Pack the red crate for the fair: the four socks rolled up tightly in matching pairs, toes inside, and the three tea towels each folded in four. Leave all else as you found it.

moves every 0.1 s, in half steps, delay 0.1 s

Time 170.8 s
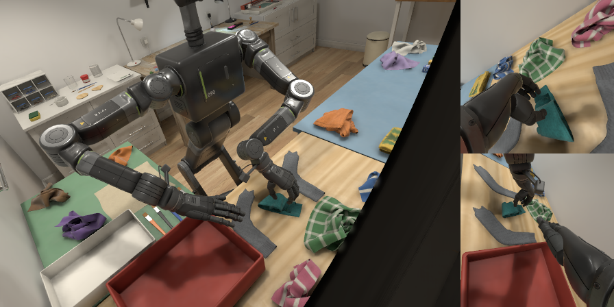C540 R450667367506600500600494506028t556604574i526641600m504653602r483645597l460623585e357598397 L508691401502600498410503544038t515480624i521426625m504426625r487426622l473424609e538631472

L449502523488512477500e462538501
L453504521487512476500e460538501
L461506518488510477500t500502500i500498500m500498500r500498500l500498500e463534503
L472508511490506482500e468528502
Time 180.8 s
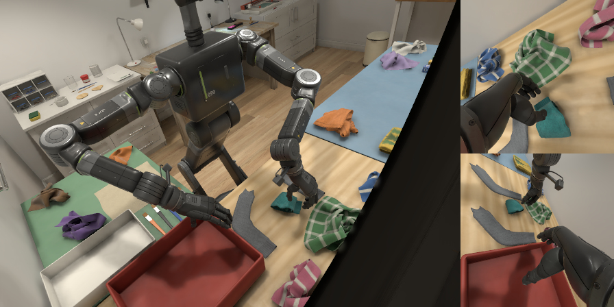C540 R451667368505600500600495503093t515495625i521603625m504604626r487603622l472602603e357598397 L522690396475596513414472542039t515480624i521426625m504426626r487426622l472424609e544622472

R518496513498506499500t500495499 L500464519496508491500
R520496514500506500500t500502500i500499500m500498500r500498500l500501500 L501468522495508490500t500502500i500498500m500498500r500498500l500498500
R523498516500510500500i500496500m500495500r500495500l500500501 L504470533493514491500t500504500i500496500m500496500r500496500l500496500
R530498520500512500500i500496500 L507472542494520494500
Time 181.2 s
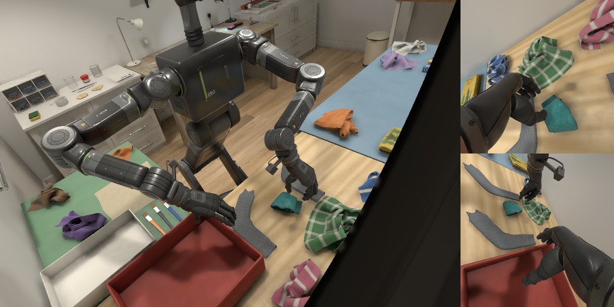C540 R454667370505600500600495498093t515494624i521601626m504602625r487602622l472602603e358600396 L522683400482598510415480548041t515481624i521425625m504425626r487425622l472423609e549618475

R537502527500514500500t500503501i500499500m500499500l500496502 L511472560494522494500
R545502530500514500500t500508501i500497501m500499500 L516474575494524494500e553478555
R552504534498514499500t500501500i500499500 L520474587494524494500e558474570
R558504535498514499500t500506500i500496500m500497500 L521474592494524494500e554478577
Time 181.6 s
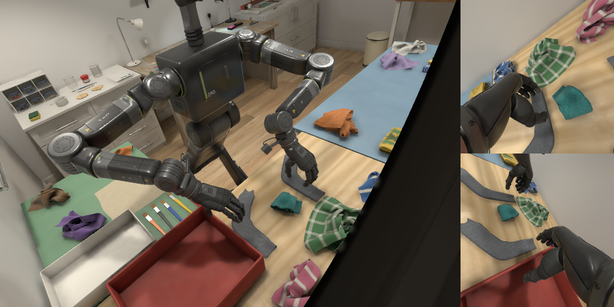C540 R463668375505600499599495488083t515500626i521597626m504599625r487598622l472597606e361604394 L525678413489599508423486563047t515484624i521422625m504422626r487422622l472420609e559615485

R562504537500514500500t500509501i500495500m500496500 L520476598494524494500e551482586
R563506538500514500500t500496499i500502499m500499500e549548476 L518480597494522494500e546482591
R565508539500514500500m500501500 L516482594495522492500e538482588
R564508541498514499500 L512484584495524492500e530484586
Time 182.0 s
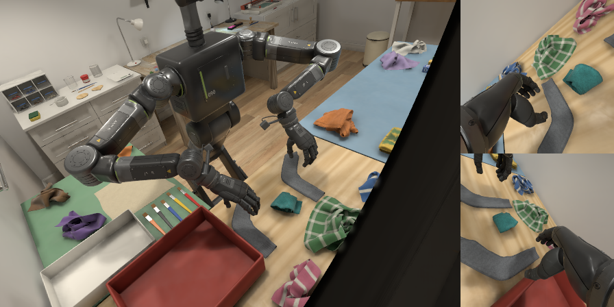C540 R476669383505600499597495478077t515503626i521595626m504596625r487598622l472596606e370614389 L529673433495600504434493575047t515484624i521422625m504422626r487422622l472420609e570610503

R561510539498514499500 L507486570494524494500e520486575
R558510535500514500500t500499500 L503490558494522494500t500502500i500498500m500498500r500498500l500498500
R558512535500514500500 L499494544498520496500t500504500i500496500m500496500r500495500l500496500
R559514538499512502500 L495494532500518500500
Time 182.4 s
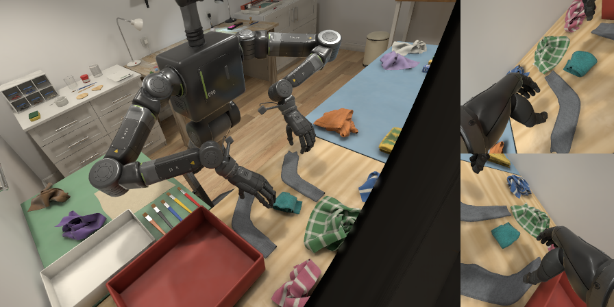C540 R489672390505600498595495468086t515496624i521597625m504597625r487598622l472597606e384626386 L531671447500600500448500585049t515485624i521421625m504421626r487421622l472419609e575608520

R560518541501512503500 L493494526500516500500
R561520539502512501500 L493494524500514500500
R559522538500512500500 L494494522500514500500
R554524535499512502500 L493496519500516500500
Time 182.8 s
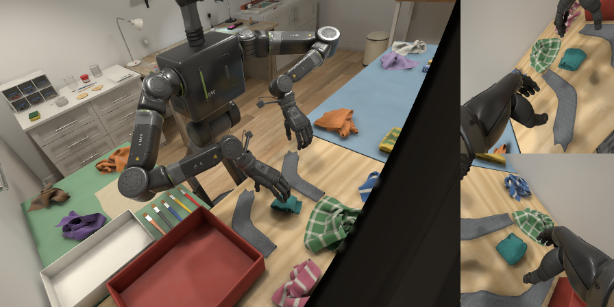C540 R502676398503600499591496459086t515496625i521597625m504597625r487598622l472597606e400637386 L529670452501600500458500591055t515488624i521418625m504418626r487417622l472416609e576606528

R544526529499510502500e557528513 L493496515500516500500
R533526520500510500500 L493498512500514500500
R517516510 L493498508500508500500
R502504504500502500500
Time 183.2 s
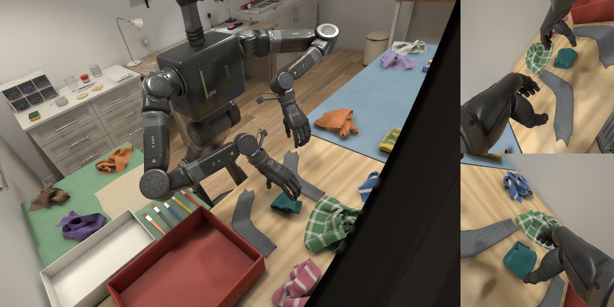C540 R510682404502600498588497452086t515496625i521598625m504597625r487598622l472597606e413644389 L528669455501600500468500595055t515488624i521418625m504418626r487417622l472416609e576605533

R497498501
hold
L500498500
hold
hold
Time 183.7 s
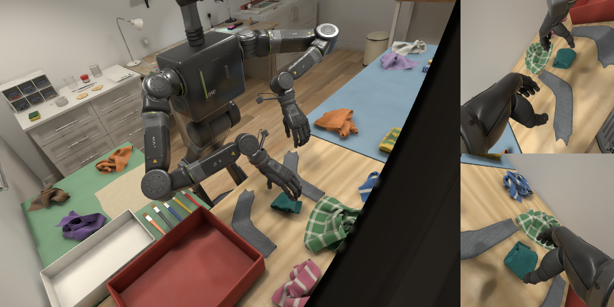C540 R511682404502600498588497452086t515496625i521598625m504597625r487598622l472597606e414645390 L528669455501600500469500595055t515488624i521418625m504418626r487417622l472416609e576605533

R497498498
hold
hold
hold
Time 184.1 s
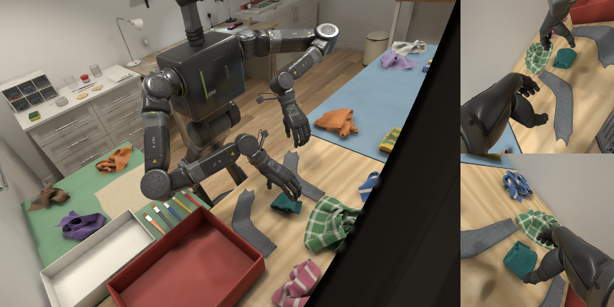C540 R510682404502600498588497452086t515496625i521598625m504597625r487598622l472597606e413644390 L528669455501600500469500595055t515488624i521418625m504418626r487417622l472416609e576605533

R501516505500502500500t500496500i500504501m500504500r500504500l500505498
R505534508
R505540508498502499500
R504536505498502499500
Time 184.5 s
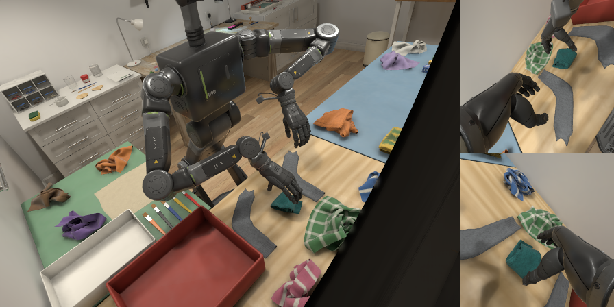C540 R511687404502600498587497451093t515492624i521601626m504600625r487601622l472601604e413646391 L528669455501600500469500595055t515488624i521418625m504418626r487417622l472416609e576605533

R502534504
R501532503
R499528502
R499528502
